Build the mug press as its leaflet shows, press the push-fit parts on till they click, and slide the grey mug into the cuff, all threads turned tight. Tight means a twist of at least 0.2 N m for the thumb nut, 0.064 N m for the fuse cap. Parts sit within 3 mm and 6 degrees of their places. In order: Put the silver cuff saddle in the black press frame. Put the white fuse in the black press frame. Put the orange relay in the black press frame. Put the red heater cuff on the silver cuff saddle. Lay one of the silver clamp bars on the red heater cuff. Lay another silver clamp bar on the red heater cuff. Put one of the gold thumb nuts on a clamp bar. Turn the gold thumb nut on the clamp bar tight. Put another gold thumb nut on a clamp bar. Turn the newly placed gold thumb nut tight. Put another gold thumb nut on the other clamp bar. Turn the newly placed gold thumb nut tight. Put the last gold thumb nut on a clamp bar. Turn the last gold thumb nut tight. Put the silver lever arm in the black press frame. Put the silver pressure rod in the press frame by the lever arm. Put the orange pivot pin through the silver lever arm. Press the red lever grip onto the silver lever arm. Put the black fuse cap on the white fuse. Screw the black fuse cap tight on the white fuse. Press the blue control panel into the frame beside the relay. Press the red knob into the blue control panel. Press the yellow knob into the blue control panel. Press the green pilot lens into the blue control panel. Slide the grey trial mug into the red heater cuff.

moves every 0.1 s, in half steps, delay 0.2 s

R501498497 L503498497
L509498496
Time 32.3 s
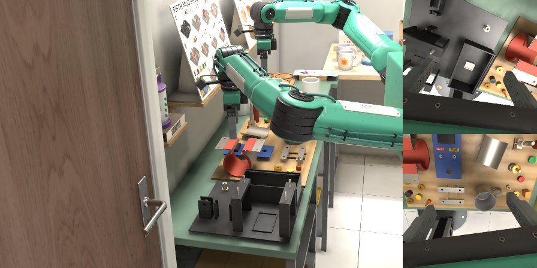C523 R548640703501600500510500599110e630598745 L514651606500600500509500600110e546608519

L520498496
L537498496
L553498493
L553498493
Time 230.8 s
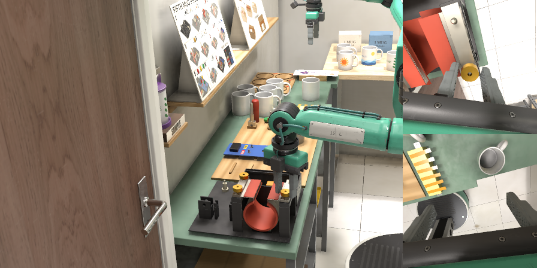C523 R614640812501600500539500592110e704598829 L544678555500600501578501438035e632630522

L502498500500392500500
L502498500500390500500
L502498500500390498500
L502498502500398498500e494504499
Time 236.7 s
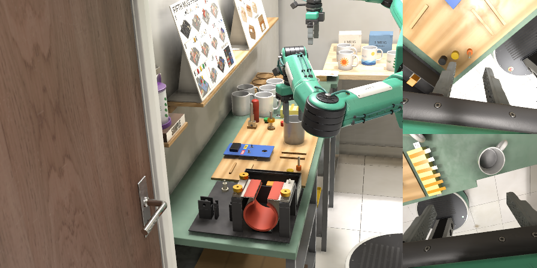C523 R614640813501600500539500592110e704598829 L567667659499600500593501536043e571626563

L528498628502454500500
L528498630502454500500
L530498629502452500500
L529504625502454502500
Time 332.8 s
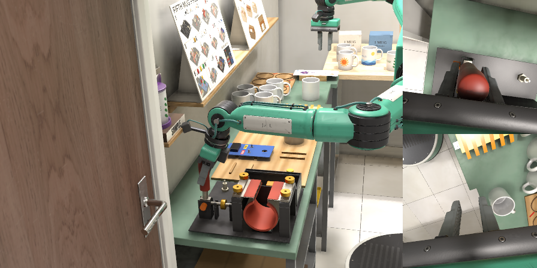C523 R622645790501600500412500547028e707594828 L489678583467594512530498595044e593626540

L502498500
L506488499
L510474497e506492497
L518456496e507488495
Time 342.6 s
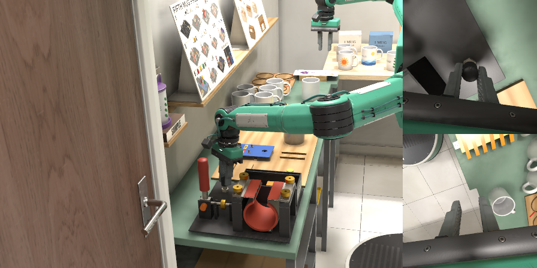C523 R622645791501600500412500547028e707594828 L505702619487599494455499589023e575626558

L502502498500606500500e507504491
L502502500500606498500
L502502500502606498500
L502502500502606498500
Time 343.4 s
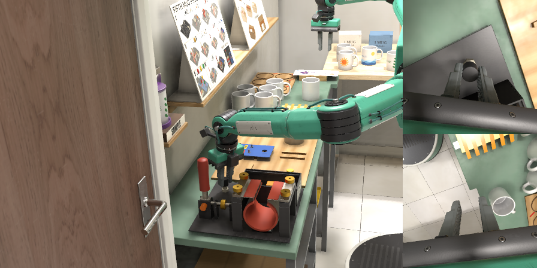C523 R622645791501600500412500547028e707593828 L505702619493599512585500552023e579628554

L502502500500604498500e483502522
L502502500500598498513
L502500500500564498500
hold
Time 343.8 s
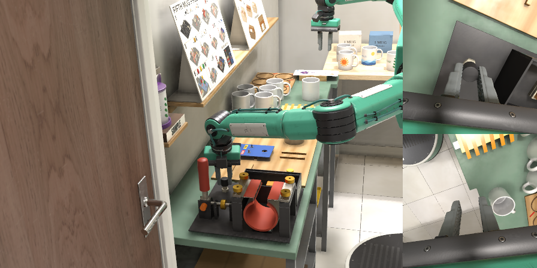C523 R622645791501600500412500547028e707594828 L505702619503599514598500481023e577629556

hold
L502496500500492500500
L502498500498454502500
L502500500496414502500e511492489
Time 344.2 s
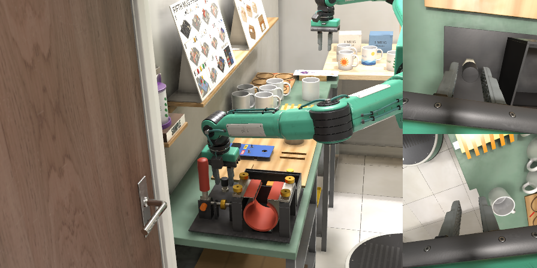C523 R622645790501600500412500547028e707594828 L505702619506599513593499463036e575629558

L504500500496392500500
L502500500496386500500
L502502500496386499500
L502500500496386499500e495492507
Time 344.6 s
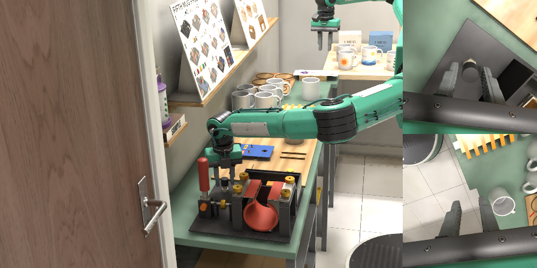C523 R622645790501600500412500547028e707594828 L505702619498599512598499522036e577628556

L502500500496386499500
L502500502498384498500
L502502502498384496500e488496516
L502500500500386496500
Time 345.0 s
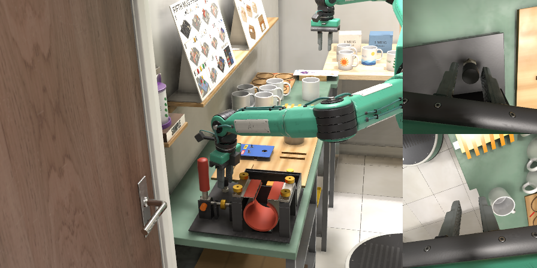C523 R622645791501600500412500547028e707594828 L505703619492600505550500586036e577627556

L502500500500386496500
L502500500500386496500e484496520
L502500500501386496500
L502500500502386498500
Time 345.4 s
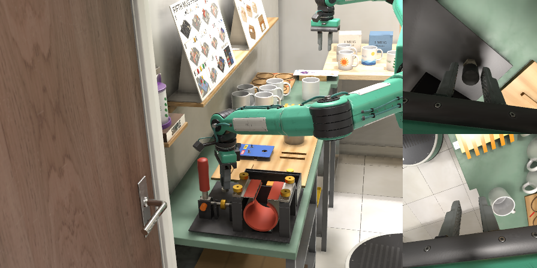C523 R622645791501600500412500547028e707594828 L505704619494600499471499596036e575627558

L502502498502386498500e495500509
L502500500502386500500
L502498500504386500500
L502500500504386501500e497496504
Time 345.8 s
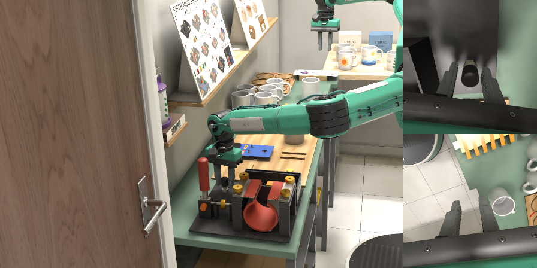C523 R622645791501600500412500547028e707594828 L505704619499600497410500544036e574627560

L502502500504386501500
L500500502502394502500
L502500500502430502500
L502498500500472502464
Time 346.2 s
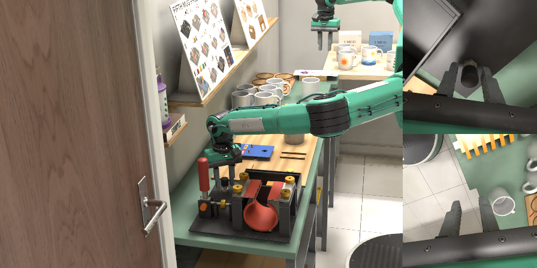C523 R622645790501600500412500547028e707594828 L505705619500600500406500465036e574626560

hold
hold
hold
hold
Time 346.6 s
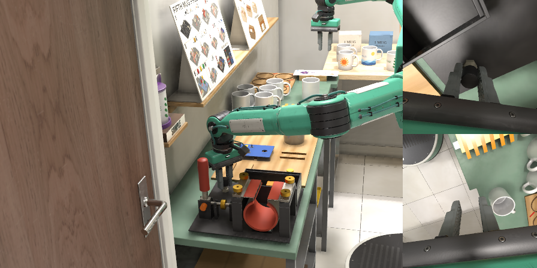C523 R622645790501600500412500547028e707594828 L505705619499600501416500445024e574627560

hold
L502498500500544500505
L502498500500588500500e497502504
L502498500500608500500
L502498500500608500500e497502504
L502498500500608500500
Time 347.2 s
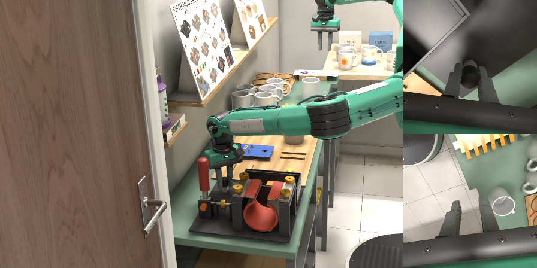C523 R622645791501600500412500547028e707594828 L505705619499600501404499473024e574627560

L502496500500608500500e497502504
L502496500500608500500
L502496500500610500500e495498507
L502496500500610500500
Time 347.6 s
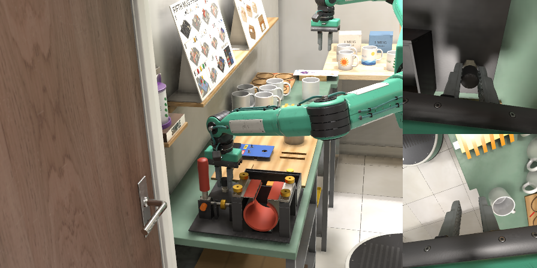C523 R622645790501600500412500547028e707594828 L505705619499600501412499548024e574627560

L502496500500610500500
L502496500500608500500e497502504
L502496500500608500500
L502496500500610500500
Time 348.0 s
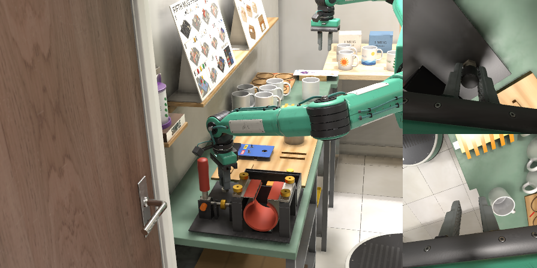C523 R622645791501600500412500547028e707594828 L505705619500600501472499596024e574628560

Re496500499 L502496500500610500500e498502502
L502496500500610500500
L502496500500608500500
L502496500500608500500e500498502
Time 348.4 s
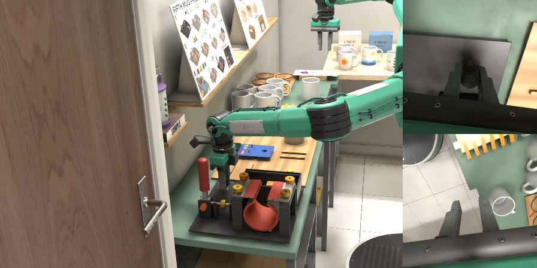C523 R622645790501600500412500547028e707593828 L505705619500600501548500588024e574628560

L502496500500610500500
L502496500500610500500
L502496500500608500500e497500504
L502496500500610500500
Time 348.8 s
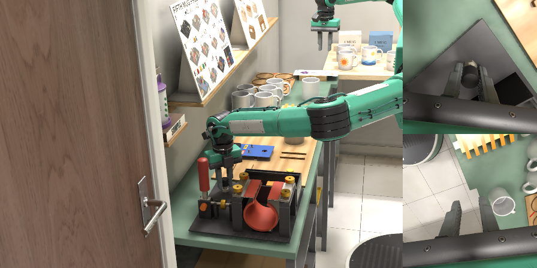C523 R622645791501600500412500547028e707594827 L505705619500600500596500528024e574628560

L502496500500610500500
L502496500500608500500e497502504
L502496500500610500500
L502496500500610500500
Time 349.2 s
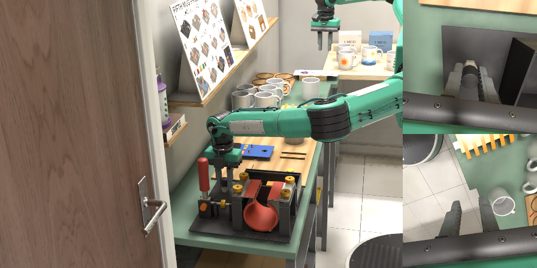C523 R622645790501600500412500547028e707593828 L505705619499600500588501452024e574629560

L502496500500610500500e499500504
L502496500500610500500
L502494500500610500500
L502494500500608500500e497500504
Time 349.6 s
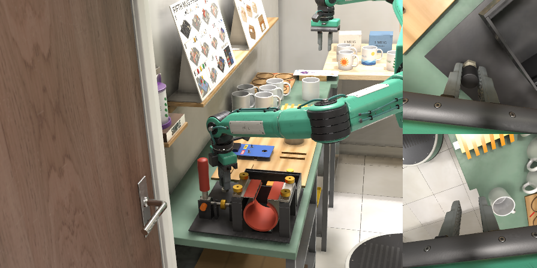C523 R622645790501600500412500547028e707593828 L505705619499600501529501404024e574629559

L502494500500600500511
L502494500500566500500
hold
hold
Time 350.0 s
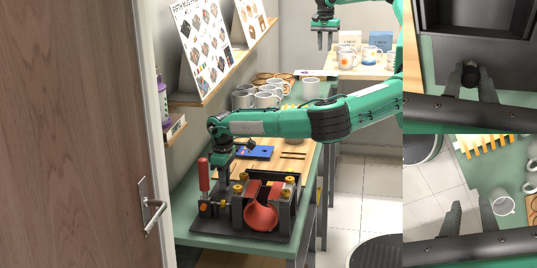C523 R622645790501600500412500547028e707593828 L505705619499600501454500411030e574629559

L502500500500492500500
L502500500500454500500
L502498500500412500500e499494504
L502498498500388500500
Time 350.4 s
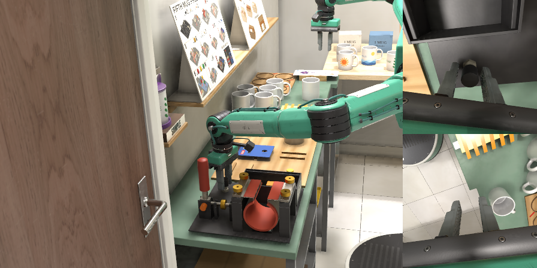C523 R622645791501600500412500547028e707593828 L505705619500600501446500416035e574630559

L502496500500384500500
L502498500500384500500
L502498500500384500500e495498507
L502498500500384500500
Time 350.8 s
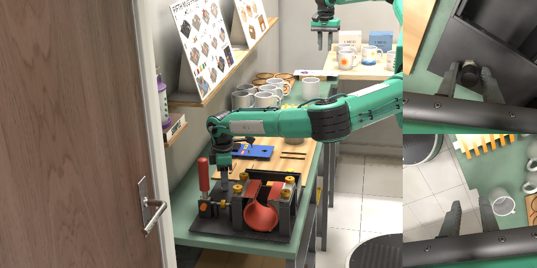C523 R622645791501600500412500547028e707593828 L505705619500600501514501401035e574629559

L502498500500384500500
Re496500499 L504500500500384500500e497498504
L502498500500384500500
L502496500500384500500
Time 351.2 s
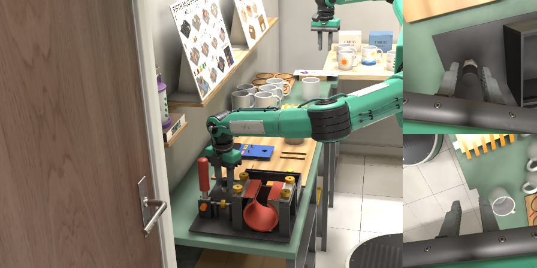C523 R622645791501600500412500547028e707593828 L505705619499600501583501444035e574629559

L502498500500384498500e493498509
L502498500500384500500
L502496500500384500500
Re496500499 L502498500500384500500e497498504
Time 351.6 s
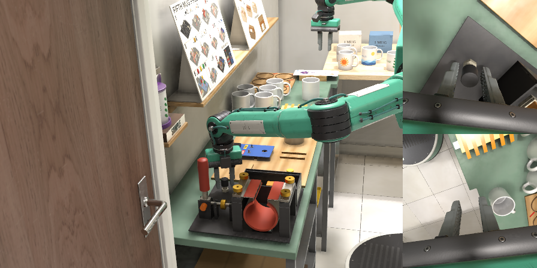C523 R622645791501600500412500547028e707593828 L505705619500600501597500523035e574629559

L502498500500384500500
L502498500500384500500
L502498500500384500500e495496507
L502498500500384500500
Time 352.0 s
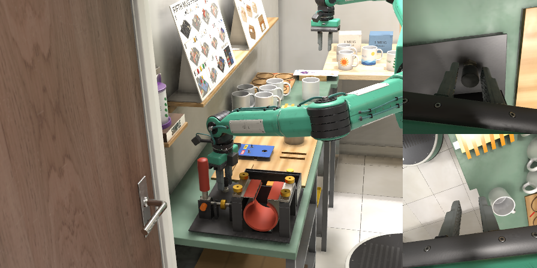C523 R622645790501600500412500547028e707593827 L505705619499600501548500588035e574628560

L502496500500384500500
L502498500500384500500e499496504
L500498500500384500500
L502496502500384500500
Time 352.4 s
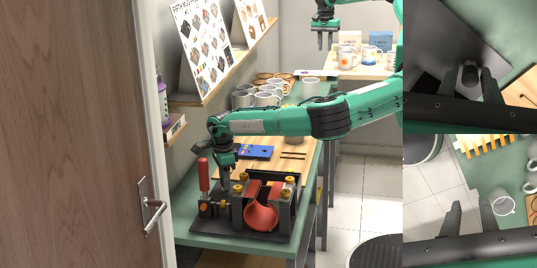C523 R622645791501600500412500547028e707593828 L505705619500600500467500595035e574628560

L502496500500392500500
L502498500500430502500
hold
hold
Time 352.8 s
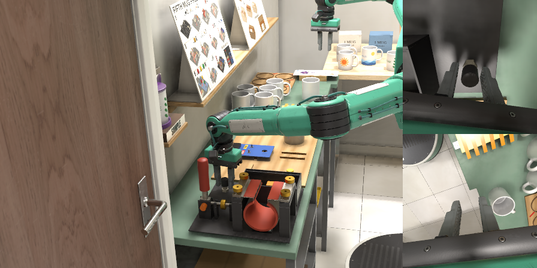C523 R622645791501600500412500547028e707594827 L505705619500600501409500541035e574628560

L502498500500500500496
hold
L502498500500500500496
hold
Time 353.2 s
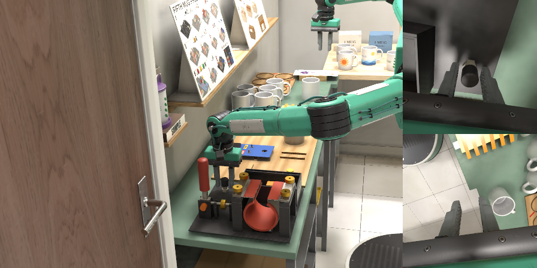C523 R622645791501600500412500547028e707594827 L505705619499600501405499530031e574628560

L502498500500500500496
Le495494507
L502498500500500500496
hold
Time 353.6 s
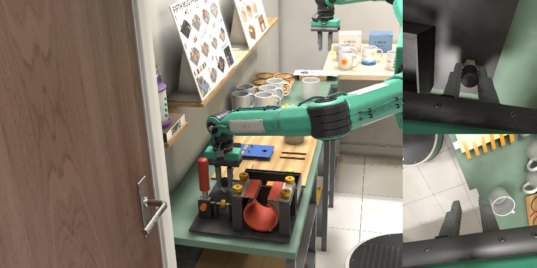C523 R622645791501600500412500547028e707594827 L505705619499600501404499530024e574628560

L502498500500500500496
hold
hold
L502498500500546500500
L502498500500590500500
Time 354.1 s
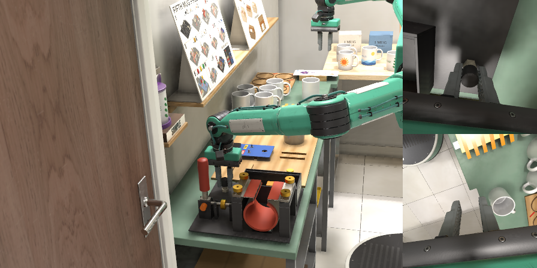C523 R622645791501600500412500547028e707593827 L505705619499600501404499530024e574627560

L502498500500610500500e497502504
L502498500500610500500
L502498500500612500500
L502498500500614500500e497504504
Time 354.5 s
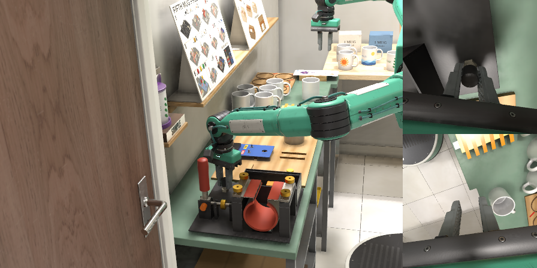C523 R622645791501600500412500547028e707593827 L505705619499600501431499572024e574628560

L502498500500612500500
L502498500500612500500e495498507
L502498500500610500500
L502498500500612500500
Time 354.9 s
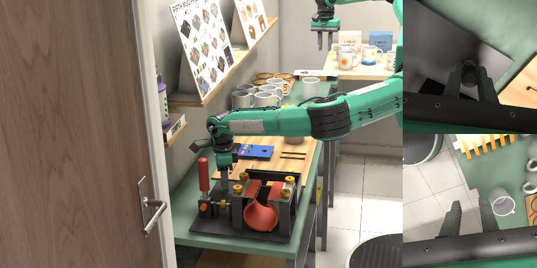C523 R622645791501600500412500547028e707593827 L505705619500600501504499600024e574628560

Re496500499 L502498500500612500500e498502502
L502498500500612500500
L502498500500612500500
Re496498499 L502498500500612500500e498500502
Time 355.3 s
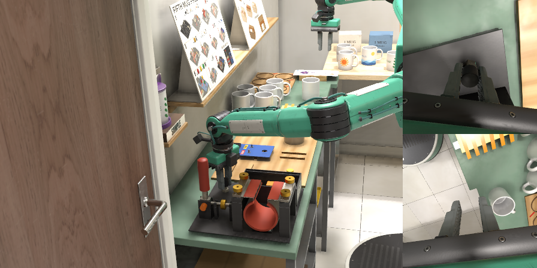C523 R622645790501600500412500547028e707593827 L505705619500600501575500567024e574628560

L502498500500612500500
L502498500500612500500
L502496500500612500500e497502504
L502496500500612500500
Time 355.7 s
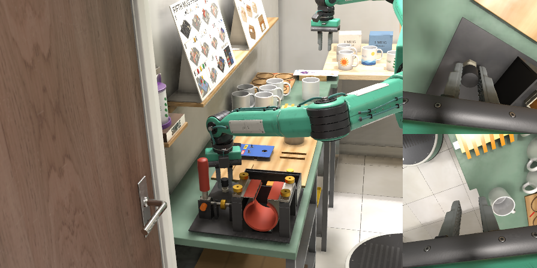C523 R622645790501600500412500547028e707593827 L505705619500600500600500493024e574629560

L502496500500612500500
L502496500500612500500e500500502
L502496500502612500500
L502496500500604500500
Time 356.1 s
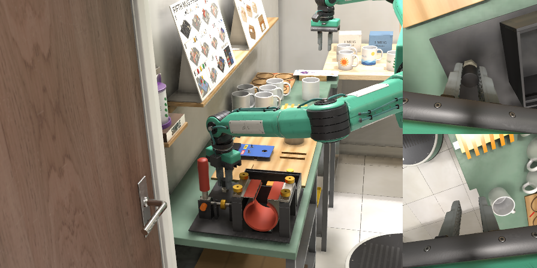C523 R622645790501600500412500547028e707593827 L505705619500600500564500423024e574629560

L502496500500568500500
L502496500502528500500
hold
hold
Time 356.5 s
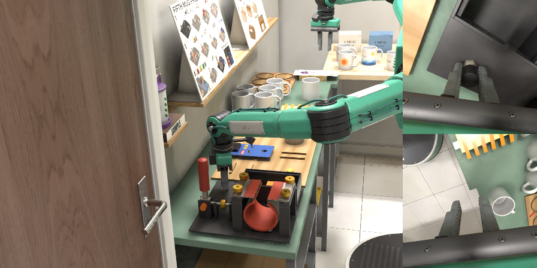C523 R622645790501600500412500547028e707593827 L505705619499600500501500400024e574630559

hold
hold
hold
L504494500
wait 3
L504494500500524500500e497496504
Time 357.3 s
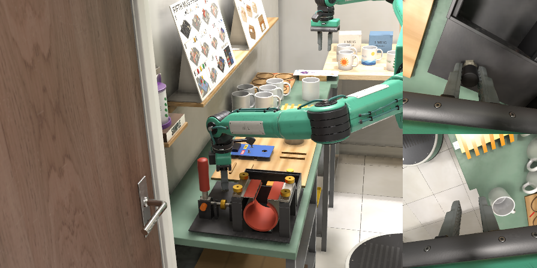C523 R621645791501600500412500547028e707593827 L505705619500600501499501400024e574630559

L504494500500542500500
L504494500500534500500
hold
L502496500
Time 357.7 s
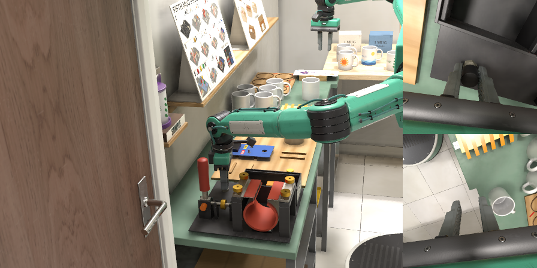C523 R622645790501600500412500547028e707592827 L505705619500600501482501402024e574629559

hold
L502496500500506502500
L502496500500524502500
L502496500500540500500
L504496500500532500500
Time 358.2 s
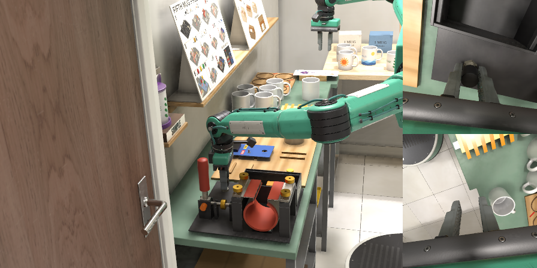C523 R622645790501600500412500547028e707593827 L505705619500600501479501402024e574630559

L502496500500514500500
hold
L502496500500502500505
hold
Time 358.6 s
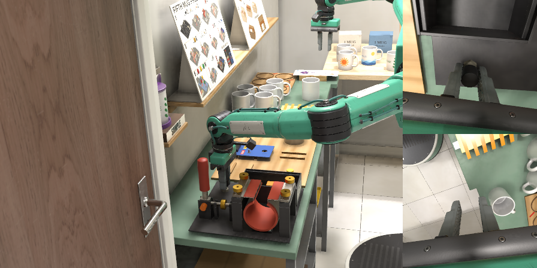C523 R622645791501600500412500547028e707593827 L505705619499600501461500408024e574630559

L502496500500502500519
hold
hold
hold
L502498500500500502500
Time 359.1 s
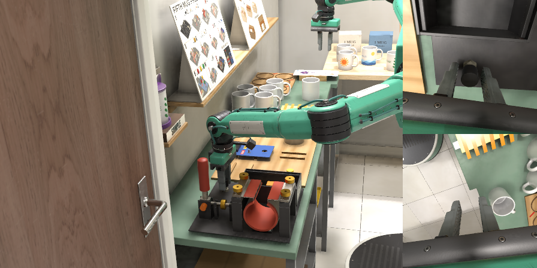C523 R622645791501600500412500547028e707592827 L505704619500600501460500408042e574630559

L502490500501500506500e504490498
L502476500503500512500
L500456502506500517500
L500444500506498519500
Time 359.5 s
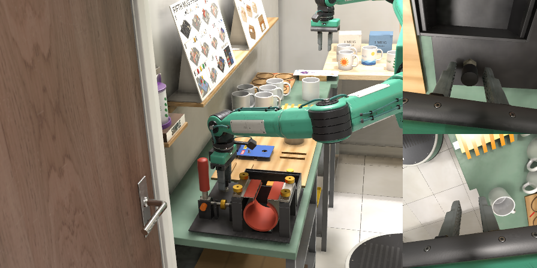C523 R622645790501600500412500547028e707593827 L505703619497600501460500409042e575629559

L500444500504498516500
L500452504503494508530
L501470512502480500500
L506488517500464496500
